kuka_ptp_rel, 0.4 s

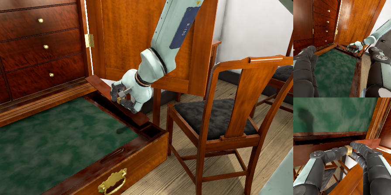R joints -36 54 -35 112 22 -15 -2, 712 -145 850, 63 -6 -78, 78 4 63, 9, tips 0 2 167, 15 33 181, -15 34 180. L joints 43 45 14 81 29 95 -52, 672 331 1051, 38 -92 -7, -88 -38 30, 152, tips 0 92 177, 15 -91 178, -15 -91 178. Torso joints 500. Camera 114 333 1305, 62 -61 -49, -70 -71 1

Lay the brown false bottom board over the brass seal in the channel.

R: PTP_REL {A1 0.53, A2 0.48, A3 0.44, A4 -0.09, A5 0.02, A6 -0.66, A7 0.30}
R: GRIP(0.0)
